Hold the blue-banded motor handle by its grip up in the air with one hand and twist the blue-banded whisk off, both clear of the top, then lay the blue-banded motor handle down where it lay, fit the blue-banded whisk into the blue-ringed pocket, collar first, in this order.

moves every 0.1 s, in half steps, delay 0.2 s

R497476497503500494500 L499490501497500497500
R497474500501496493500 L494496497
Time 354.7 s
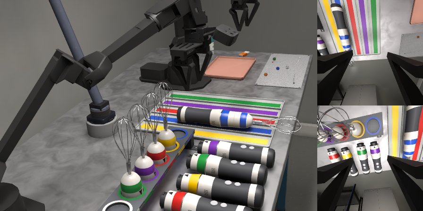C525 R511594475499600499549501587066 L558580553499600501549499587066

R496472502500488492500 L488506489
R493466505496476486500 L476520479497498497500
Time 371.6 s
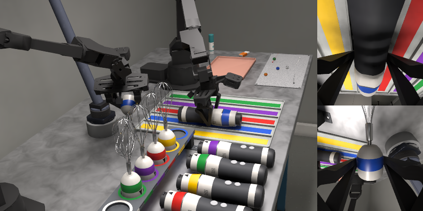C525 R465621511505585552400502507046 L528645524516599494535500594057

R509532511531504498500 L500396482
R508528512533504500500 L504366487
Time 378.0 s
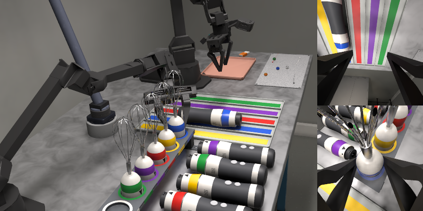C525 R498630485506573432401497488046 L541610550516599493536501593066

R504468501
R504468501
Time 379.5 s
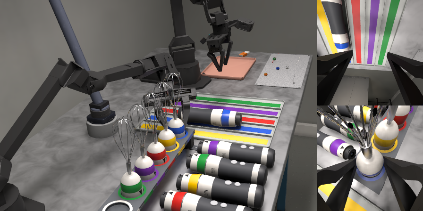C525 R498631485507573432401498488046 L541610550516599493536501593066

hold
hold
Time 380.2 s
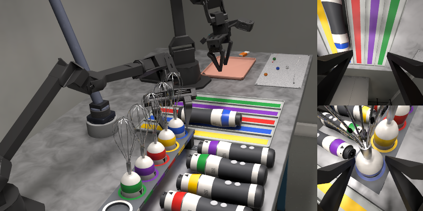C525 R498632486506574433401497488058 L541610550516599493536501593066

R495470565538498502500
R487470571543500503500
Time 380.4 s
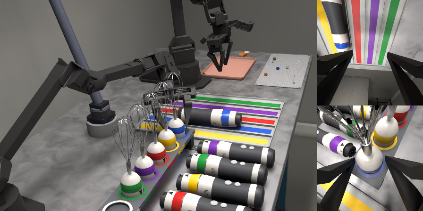C525 R498630489506578438401498487058 L541610550516599493536501593066

R481464575547502505500
R477456576551504503500
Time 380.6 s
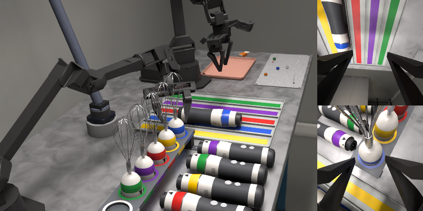C525 R497629493505584446401497487058 L541610550516599493536501593066

R474446576552506502500
R473432578555506501500
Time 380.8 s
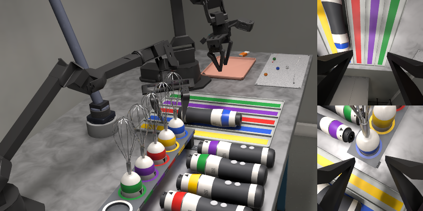C525 R495630499501590456401495488058 L541610550516599493536501593066

R473412581558506498500
R474404582558506498500
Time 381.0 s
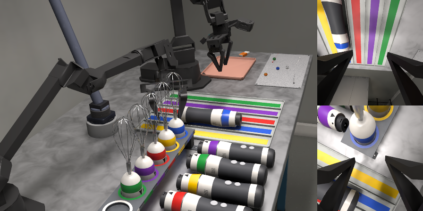C525 R493630504498594466401494489058 L541610550516599493536501593066

R474400582558508498500
R473396583557508500500
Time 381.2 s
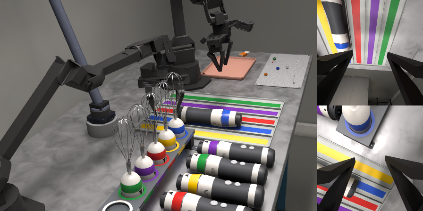C525 R491627510496598479401494490058 L541610550515599493536501593066

R476392578554506497500
R481394566547504496500
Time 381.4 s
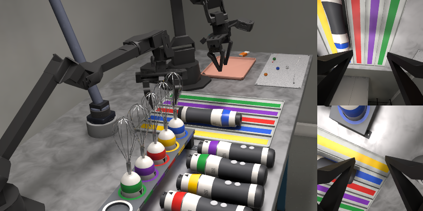C525 R488625516492599491401492492058 L541610550515599493536501593066

R485404549538502494500
hold
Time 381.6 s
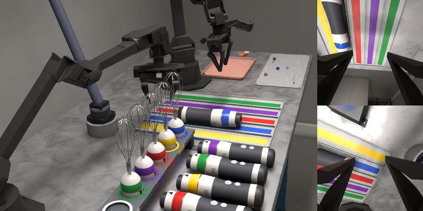C525 R487622521491600501401491493058 L541610550515599493536501593066

R497426519
hold
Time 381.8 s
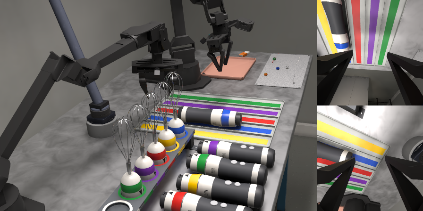C525 R486619523490599507401491493058 L541610550515599493536501593066

hold
hold
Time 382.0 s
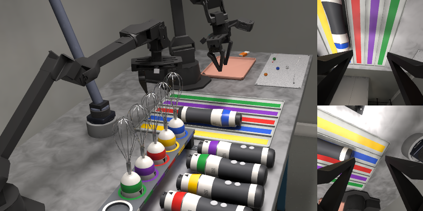C525 R486619524490599508401491493058 L541610550515599493536501593066

hold
hold
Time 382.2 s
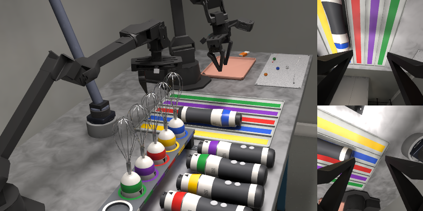C525 R486619524490599508401491493058 L541610550515599493536501593066

hold
hold
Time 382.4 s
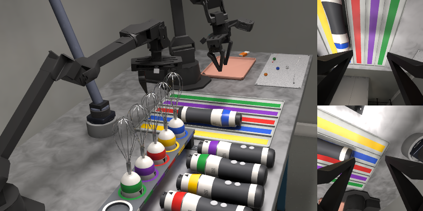C525 R486619524490599508401491493058 L541610550515599493536501593066

hold
hold
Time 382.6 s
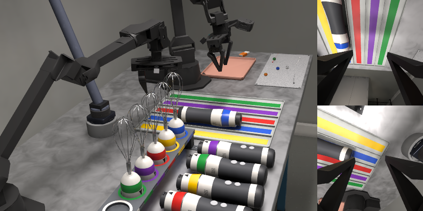C525 R486619524490599508401491493058 L541610550515599493536501593066

hold
hold
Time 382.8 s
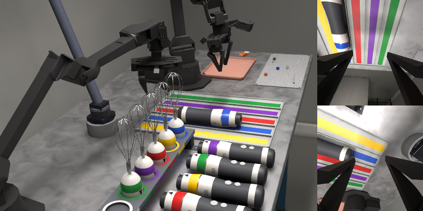C525 R486619524490599508401491493058 L541610550515599493536501593066

done
